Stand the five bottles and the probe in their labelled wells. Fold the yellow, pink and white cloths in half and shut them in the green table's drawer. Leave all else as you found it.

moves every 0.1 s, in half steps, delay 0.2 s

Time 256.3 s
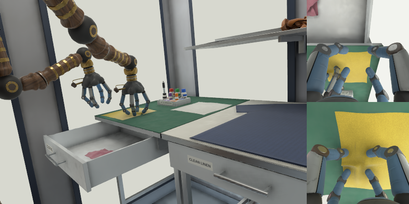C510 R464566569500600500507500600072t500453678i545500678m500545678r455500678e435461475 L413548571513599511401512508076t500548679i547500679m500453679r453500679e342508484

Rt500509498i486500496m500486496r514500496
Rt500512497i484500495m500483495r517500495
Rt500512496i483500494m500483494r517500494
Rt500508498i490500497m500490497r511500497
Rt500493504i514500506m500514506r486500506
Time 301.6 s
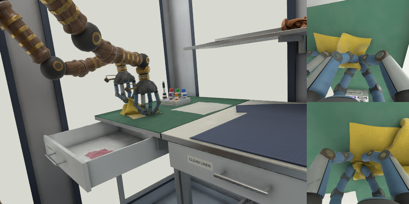C510 R483566558501600498523502597025t500475675i519500674m500519674r480500674e439469468 L453552585508599491402509518005t500514674i512502673m499490673r491501672e382493510

Rt500489506i520500509m500520509r480500509
hold
Ri506500502m500506502r494500502
R498498496i504500501m499504501
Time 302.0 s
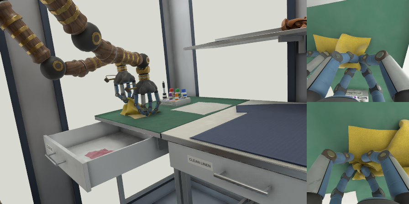C510 R483566558501600498523502597040t500469679i529500678m500529678r469500679e439469468 L453552585508599491402509518005t500514674i512502673m499490673r491501672e382493510

R498498496r501500500
Ri503501501m499504501
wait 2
Rt500502499i499500500m500499500r503500499
R499498499t500507497i491500496m500491496r511500495
R497498500t500514494i481500491m500481491r520500490
Rt500513494i480500490m500480490r520500490
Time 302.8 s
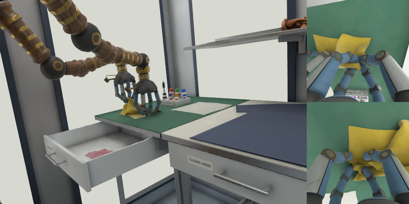C510 R483566558501600498523502597042t500469678i531500678m500531678r470500679e439469468 L453552585508599491402509518005t500514674i512502673m499490673r491501672e382493510

R497498497t500514493i480500489m500480489r520500489
R497498497t500494506i510500508m500511508r489500508
R496496499t500491507i516500509m499516509r484502509
Rt500495503i505500503m500504503r496501503
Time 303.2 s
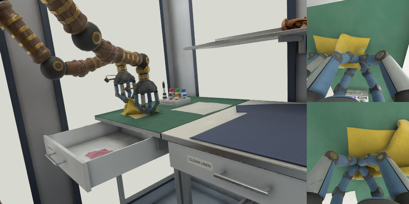C510 R483566559501600498523502597008t500486671i513499670m501513670r488498670e439468468 L453552585508599491402509518005t500514674i512502673m499490673r491501672e382493510

R499496499t500511494i483500491m500483491r517500491
R499498499t500520488i470500482m500470482r530500482
R497498500t500498504i505500505m500505505r495500505
Rt500493504i508501505m500508505r492502505
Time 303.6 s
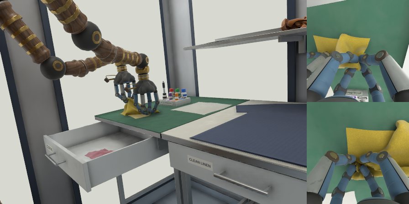C510 R482566559501600498523502597009t500484674i513500672m500514672r488499672e439467469 L453552585508599491402509518005t500514674i512502673m499490673r491501672e382493510

R499496499t500503499i495501498m500494498r505502498
R497496497t500516490i477500486m500477486r523501486
R497496497t500519489i474500483m500474483r526500483
R497498497i478500486m500478485r522500485
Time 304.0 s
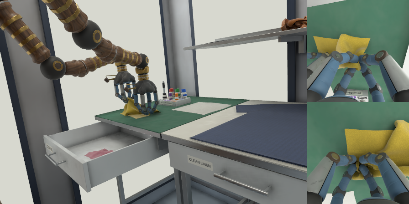C510 R482566560501600498523502597010t500484675i514500674m500514674r487500674e439467469 L453552585508599491402509518005t500514674i512502673m499490673r491501672e382493510

hold
hold
hold
hold
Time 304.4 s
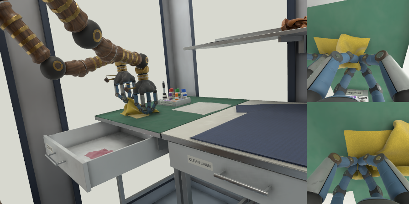C510 R482566560501600498523502597007t500486675i513500673m500513674r489497673e440466470 L453552585508599491402509518005t500514674i512502673m499490673r491501672e382493510

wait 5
R500494494503498500500 L500498497500498500500
R498490493 L500496497
R498484490503496500500 L499494499501498499500
R500478489504496501500 L499492499501496499500
R499474486506494503500 L497494497503496500500
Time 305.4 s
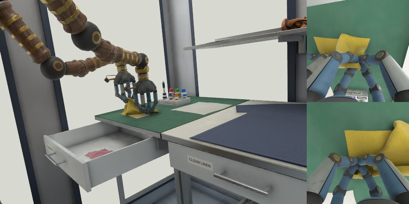C510 R482565560501600499522500598007t500486675i512500673m500513674r490497673e438470467 L453552585508599491402509517005t500514674i512502673m499490673r491501672e382493510

R501470484506494503500e487518485 L497492497503496500500
R501468484506494503500 L499492499503496500500
R499468486506492503500 L499492499501496499500
R499470486506492500500 L496490499501496499500
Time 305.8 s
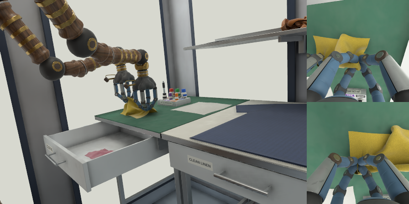C510 R482559558500600504518497598006t500486675i512500673m500513674r490497673e434476462 L453551585509599493401510514005t500514674i512502673m499490673r491501672e382494509

R497470483506494500500 L494486497504496498500
R492468482504496498500 L493482493504496498500
R491466481506496497500 L490480490504496496500
R488466478506496497500 L487478488504496496500
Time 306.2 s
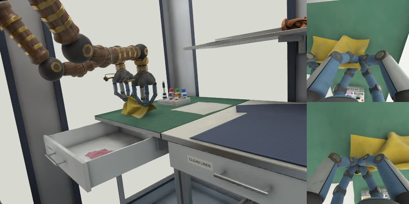C510 R482553555500600508513492599006t500486675i512500673m500513674r490497673e431481457 L452549586510599495401511511005t500514674i512502673m499490673r491501672e380495507

R486466476506496497500 L487476488506496497500
R485466478504496496500 L487474488507498495500
R484468477504496496500 L484476485505498494500
R478470474504498496500 L478478482504498496500
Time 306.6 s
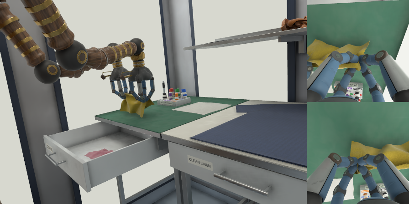C510 R479545551502599513509487599006t500486675i512500673m500513674r490497673e427487450 L449544584513599499401513509005t500514674i512502673m499490673r491501672e376498504

R472478469504498496500 L471482478503498497500
R465484467 L464486472503498497500
R459490465501500499500 L458490466
R453494462501500499500 L453494465501500499500
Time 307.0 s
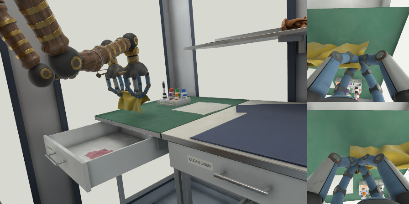C510 R474540546506599516507484598006t500486675i512500673m500512674r490497673e423493442 L444540580517599503402516508005t500514674i512502673m499490673r491501672e369501499

R452496461501500499500 L452496464501500499500
R456496465501500499500 L456496465501500499500
R463498469501500499500 L462496470
R474498478 L472498480500500500500
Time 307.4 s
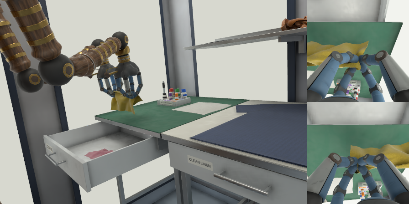C510 R463538538507598517507482598006t500486675i512500673m500512674r490497673e419498432 L434538573518598504402518508005t500514674i512502673m499490673r491501672e358505493

R484498485 L484498485
hold
R498500496 L498498496
hold
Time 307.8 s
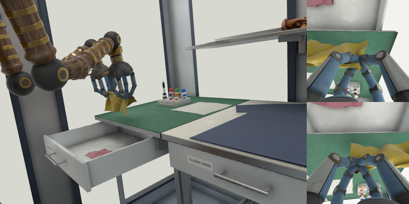C510 R458538534508598518507482598006t500486675i512500673m500512674r490497672e418500428 L428538569519598505402518508005t500514674i512502673m499490673r491501672e354506490

hold
hold
hold
hold
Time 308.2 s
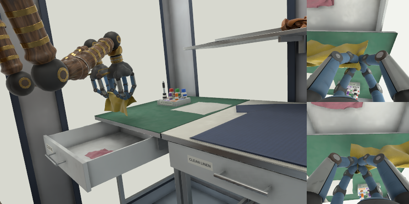C510 R458538534508598518507482598006t500486675i512500673m500512674r490497673e418500428 L428538569518598505402518508005t500514674i512502673m499490673r491501672e354506490

hold
R490500493501500499500 L493500493501500499500
R481500488503500497500 L481500488504500498500
R467502480504500496500 L465502479508500500500
R452504472504500493500 L454504471510500498500
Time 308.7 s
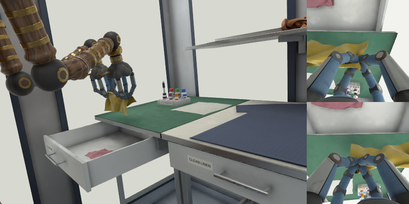C510 R457539534508598518507482598006t500486675i512500673m500512674r490497672e417501426 L427538569519598505402518508005t500514674i512502673m499490673r491501672e351507489

R439506466505500491500 L441506464514498497500
R436510463507500490500 L435510461514498497500
R441518464508500491500 L438518464514498497500
R446528467508500491500 L448528468514498494500
